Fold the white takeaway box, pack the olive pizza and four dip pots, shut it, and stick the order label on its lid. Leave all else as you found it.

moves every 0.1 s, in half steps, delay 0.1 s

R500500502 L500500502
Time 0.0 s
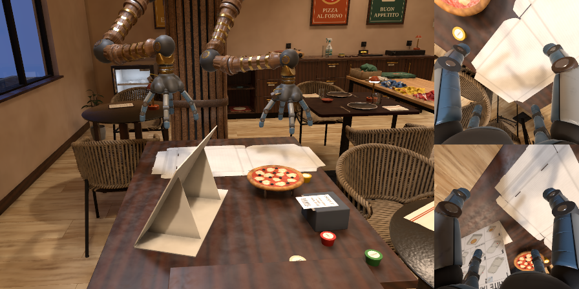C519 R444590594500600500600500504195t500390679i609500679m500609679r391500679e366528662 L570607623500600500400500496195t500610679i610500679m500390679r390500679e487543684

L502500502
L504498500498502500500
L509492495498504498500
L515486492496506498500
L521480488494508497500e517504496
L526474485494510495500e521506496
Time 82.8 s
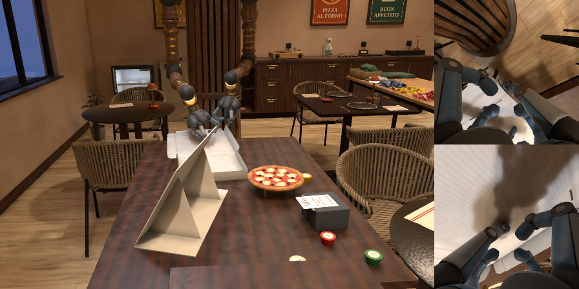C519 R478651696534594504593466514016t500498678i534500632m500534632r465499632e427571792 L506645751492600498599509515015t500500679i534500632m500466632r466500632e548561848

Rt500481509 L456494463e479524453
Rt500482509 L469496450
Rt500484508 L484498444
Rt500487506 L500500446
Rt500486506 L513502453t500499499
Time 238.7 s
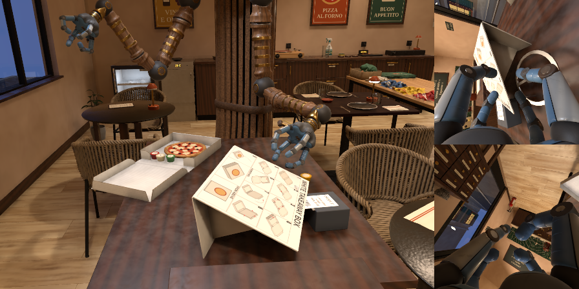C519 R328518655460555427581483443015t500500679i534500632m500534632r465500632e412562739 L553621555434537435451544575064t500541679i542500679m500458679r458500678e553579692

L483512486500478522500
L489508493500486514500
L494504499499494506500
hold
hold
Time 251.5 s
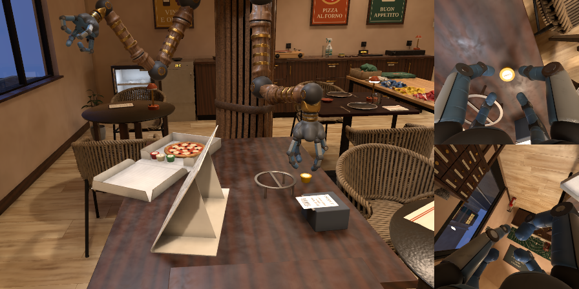C519 R328518655460555427581483443015t500500679i534500632m500534632r465500632e412561739 L583635573500600500594500535078t500549679i548500679m500452679r451500679e549575670

L504562502t500489500i488500500m500513500r512500500
L502550502t500489500i488500500m500513500r512500500
L500530502t500489500i488500500m500513499r512500500
L500510502t500489500i489500500m500506499r511500500
Lt500496500i495500500m500506500r505500500
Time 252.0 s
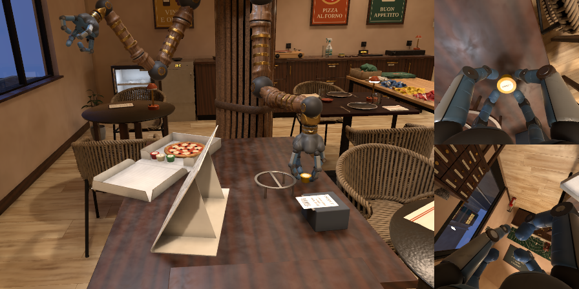C519 R328518655460555427581483443015t500500679i534500632m500534632r465500632e412561739 L584648573500600500594500535048t500535679i534500679m500467679r466500679e549575671

Lt500495500i495500500m500504500r505500500
Lt500499499i496500498m500503499r504500498
Lt500495498i492500496m500507496r508500496
Lt500493496i488500494m500511494r512500494
hold
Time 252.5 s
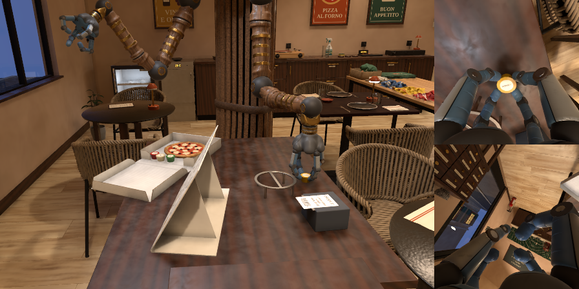C519 R328518655460555427581483443015t500500679i534500632m500534632r465500632e412561739 L584648573500600500594500535041t500530678i530500679m500470678r470500679e549575671

hold
L502488502m500509496
L500472502
L496444504
L491422507
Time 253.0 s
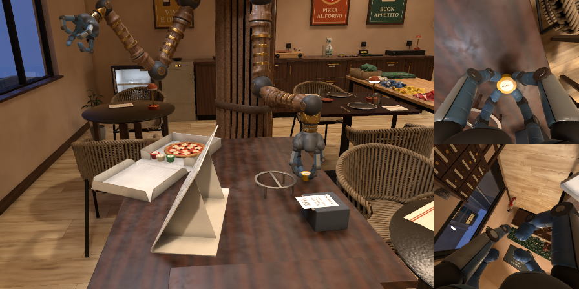C519 R328518655460555427581483443015t500500679i534500632m500534632r465500632e412561739 L583643573500600500594500535040t500530678i530500678m500471678r470500678e549575672

L472428515
L449452524
L428478536
L412494545
L406502548
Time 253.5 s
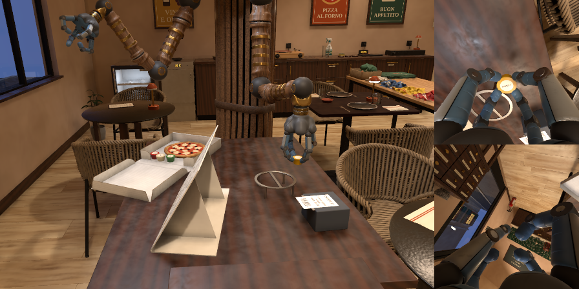C519 R328518655460555427581483443015t500500679i534500632m500534632r465500632e412561739 L570629579501600499594500535040t500530678i530500678m500471678r470500678e548577681

L404504548
L402504545
L404502546
L404502548
L404504548
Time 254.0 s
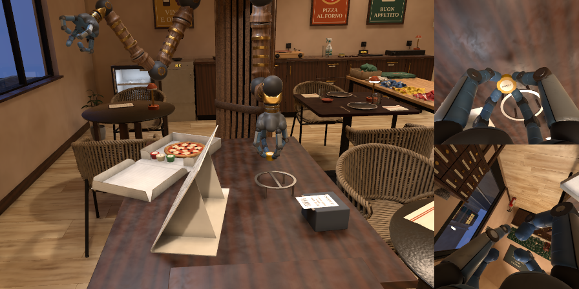C519 R328518655460555427581483443015t500500679i534500632m500534632r465500632e412561739 L544630591501600500594499535040t500530678i530500678m500471678r470500678e551579694

L404504546
L404502546
L404502546
L406502546
L406502546
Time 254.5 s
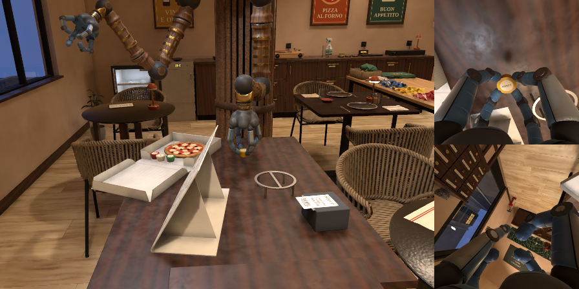C519 R328518656460555427581483443015t500500679i534500632m500534632r465500632e412561739 L517630603501600500594499535040t500530678i530500678m500471678r470500678e552579700

L406502546
L406502546
L404502546
L404502546
L406502546
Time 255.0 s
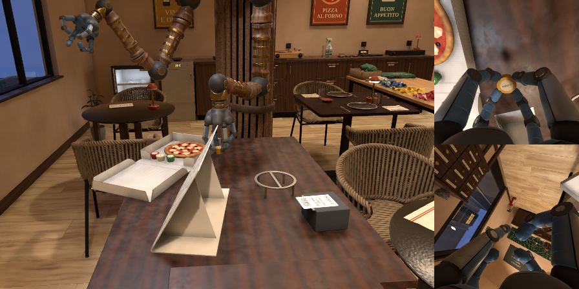C519 R328518656460555427581483443015t500500679i534500632m500534632r465500632e412561739 L490630615501600500594499535040t500530678i530500678m500471678r470500678e549579698

L406502546
L407502544
L411506542
L419514539
L440538530
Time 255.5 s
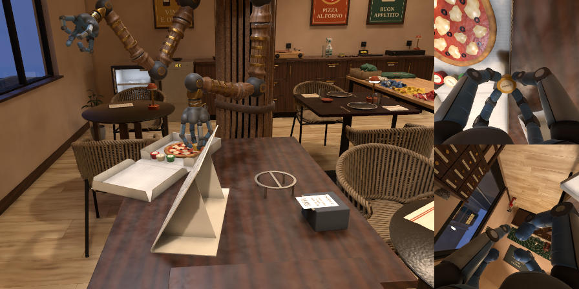C519 R328518656460555427581483443015t500500679i534500632m500534632r465500632e412561739 L465631627501600500594499535040t500530678i530500678m500471678r470500678e541578693

L464558520
L485562510
L498552504
L502538500t500493497i489499495m499508497
L502524498
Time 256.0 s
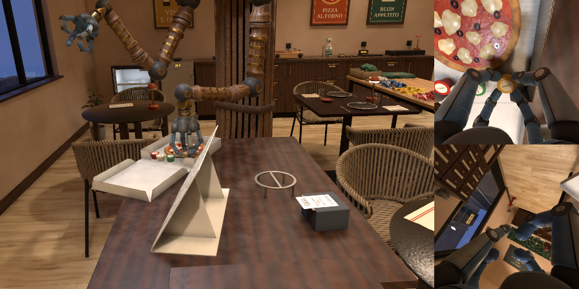C519 R328518656460555427581483443015t500500679i534500632m500534632r465500632e412561739 L457645630501600500594499535040t500530678i530500678m500471678r470500678e540578693

hold
hold
L502500502
L502502502
hold
hold
